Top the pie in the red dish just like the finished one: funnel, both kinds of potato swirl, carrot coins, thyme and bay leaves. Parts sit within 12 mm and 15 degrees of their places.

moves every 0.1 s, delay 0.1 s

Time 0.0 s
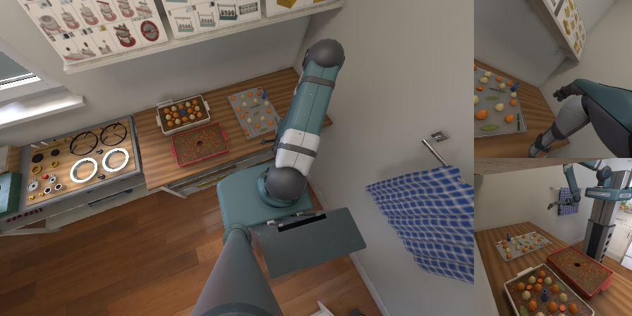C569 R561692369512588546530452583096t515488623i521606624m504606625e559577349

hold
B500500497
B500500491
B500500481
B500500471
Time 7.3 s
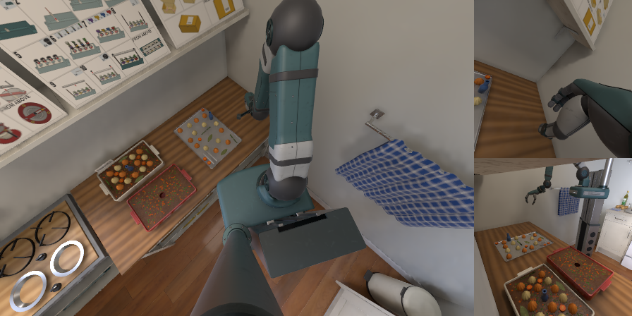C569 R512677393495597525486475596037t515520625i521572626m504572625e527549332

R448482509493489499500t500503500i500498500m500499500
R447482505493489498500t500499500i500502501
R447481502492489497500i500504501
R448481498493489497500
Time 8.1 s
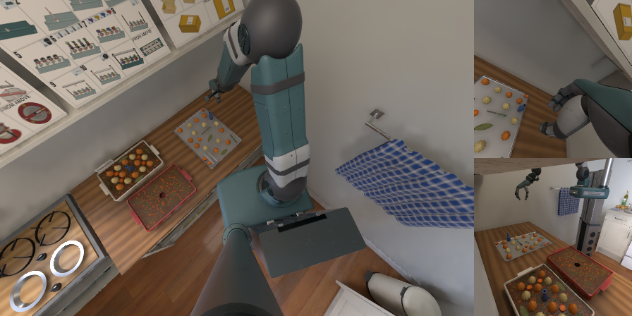C569 R472662394499600503456497590033t515523624i521571626m504571625e514542319

R481493497498496499500
R490497498
R496499499
hold
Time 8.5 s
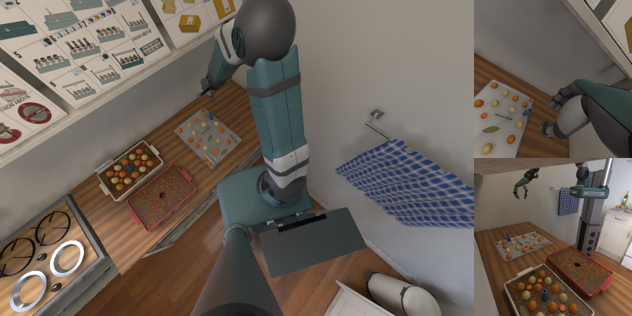C569 R465660393500600500451500587033t515523624i521571626m504571625e511542318

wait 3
R500501500
R500505500e500505500
R500510500e500510500
R500515500e500515499
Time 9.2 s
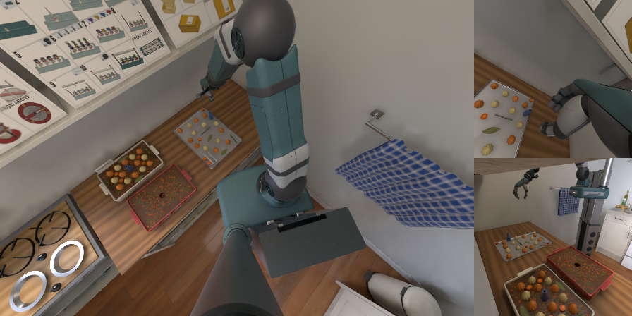C569 R465660393500600500452500587033t515523624i521571626m504571625e511542318

R500519500e500519500
R500524500e499522501
R500526500e499523503
R500523500e499522501
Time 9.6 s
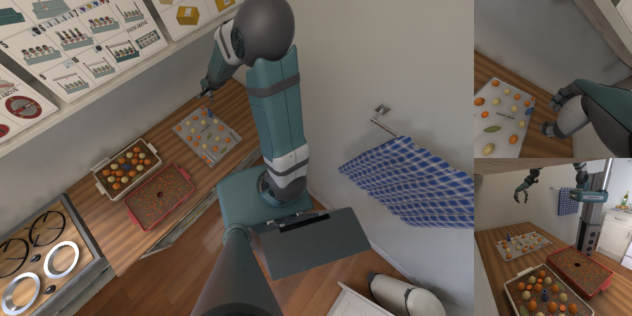C569 R465660393500600500452500587033t515523624i521571626m504571625e511542318

R501522500e500521500
R501521499e500521500
R500520499e500520500
R500520500e500520500
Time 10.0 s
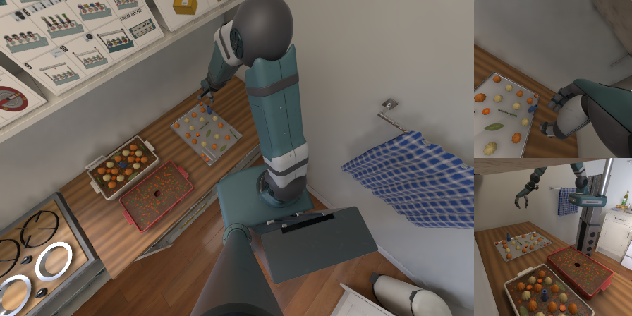C569 R465661393500600500452500587033t515523624i521571626m504571625e511543319

R500520500e500520500
R500519500e500520499
R500519500e500520500
R500520500e500520500
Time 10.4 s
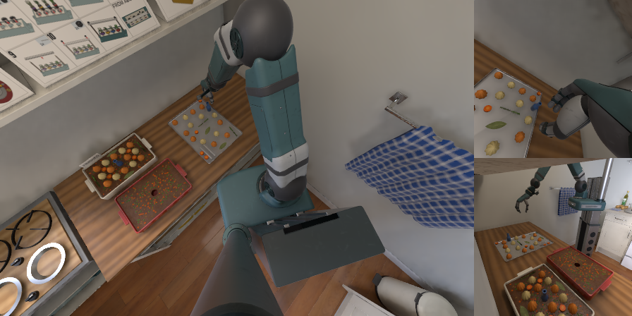C569 R465661393500600500452500587033t515523624i521571626m504571625e511543319

R500521500e500521500
R500521500e500521500
R500520500e500521500
R500520500e500520500
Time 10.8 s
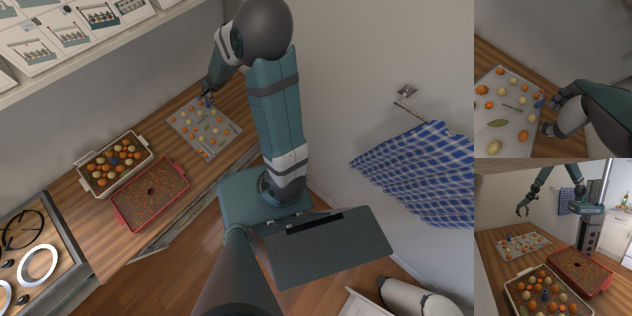C569 R465661393500600500452500587033t515523624i521571626m504571625e511543319

R500519500e500520500
R500519500e500520500
R500520500e500520500
R500520500e500520500
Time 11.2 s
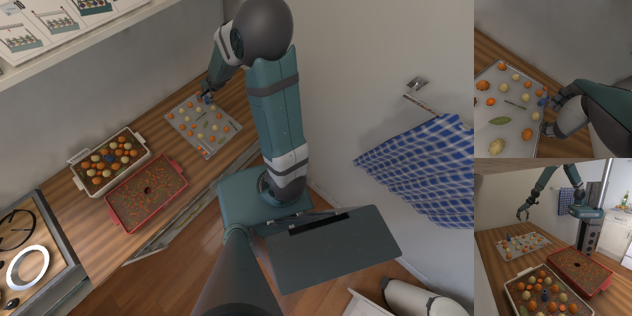C569 R465661393500600500452500587033t515523624i521571626m504571625e511543319

R500520500e500520500
R501517500e501519498
R501512500e502516496
R500507500e501510497
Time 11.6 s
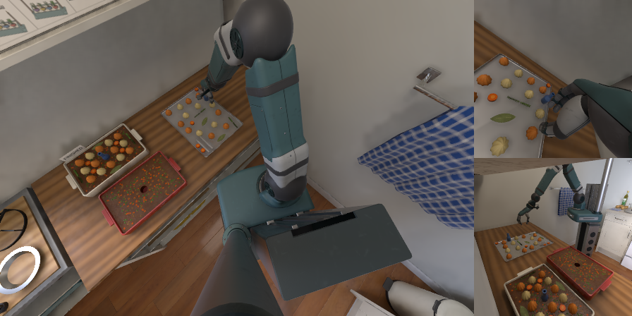C569 R465661393500600500452500587033t515523624i521571626m504571625e511542318

hold
hold
R497500508
R493500518500501501500
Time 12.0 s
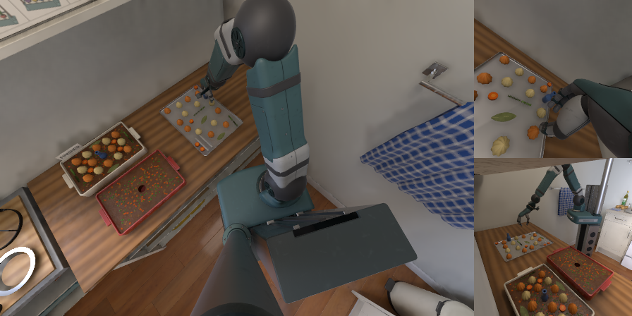C569 R465659393500600500452500587033t515523624i521571626m504571625e511542318

R488501529500502501500
R485501537501502502500
R484501541501503502500
R483501543502503502500
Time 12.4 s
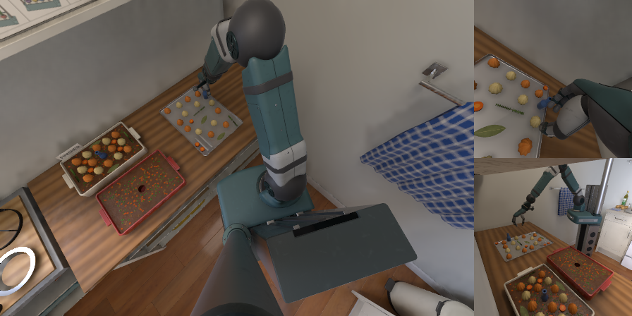C569 R460660404499600500454499589033t515523624i521571626m504571625e508547324

R483505542502502502500
R485510537502502502500
R490517526502502502500
R495522515
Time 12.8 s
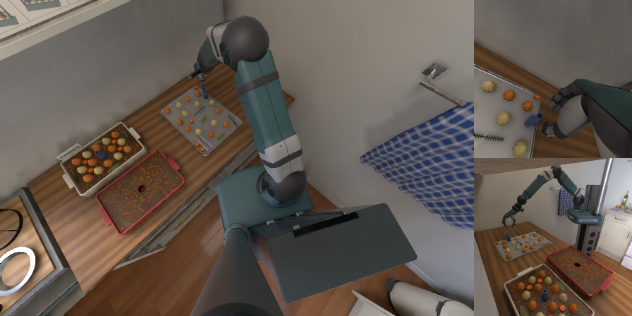C569 R453662422496600502457497590033t515523624i521571626m504571625e504558333

R498521507
R499515502
R500508500
hold
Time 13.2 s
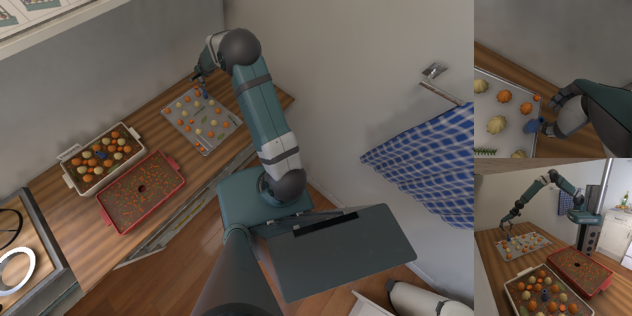C569 R451670426495600503458495590033t515523624i521571626m504571625e502565338

hold
hold
hold
R501509501
R501518503
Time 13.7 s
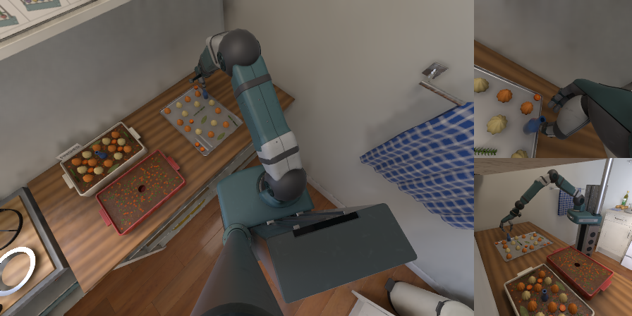C569 R451671426495600503458495590033t515523624i521571626m504571625e502565338

R501521503
R500518501t500505500i500494500m500495500
R500514500
R500511500t500505500i500494500m500495500
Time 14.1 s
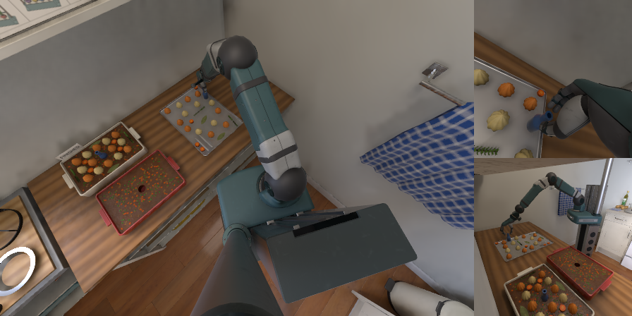C569 R451679427495600503458495590028t515525624i521568626m504569625e501570341

R501507500t500504500i500494500m500495500
Rt500504500i500494500m500495500
Rt500504500i500494500m500495500
Rt500504500i500494500m500495500
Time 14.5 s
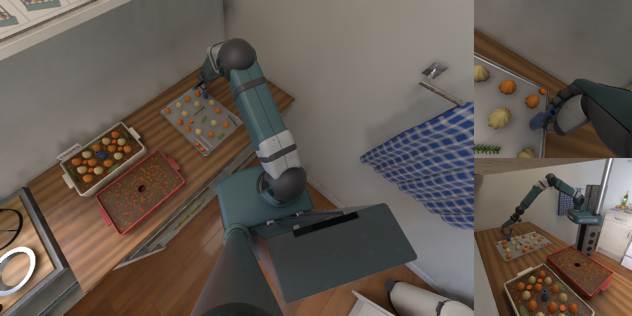C569 R452681427495600503458495590017t515530624i521561626m504562625e500572342

Rt500499500i500499499m500495500
Rm500495500
Ri500500499m500495500
Rm500495500
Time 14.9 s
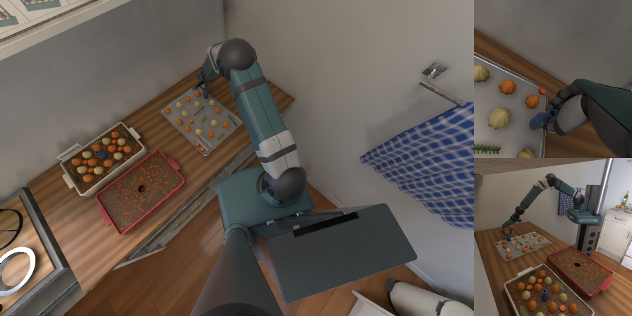C569 R452681427495600503458495590015t515529625i521560625m504556625e500572342

Rt500505499i500499499m500500499
R500499500t500509498i500496499m500500499
R500493500t500510498m500499499
R500485500i499495499m500497499
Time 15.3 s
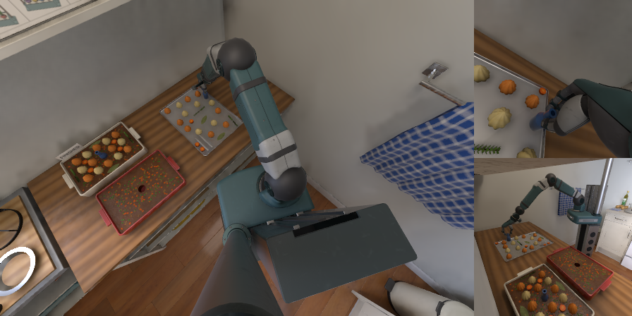C569 R452681427495600503458495590012t515531624i521559625m504556625e500572342

R500480500t501508498i499494498m500496498
R500478500t501509498i499493498m500495498
R500481500
R500486500
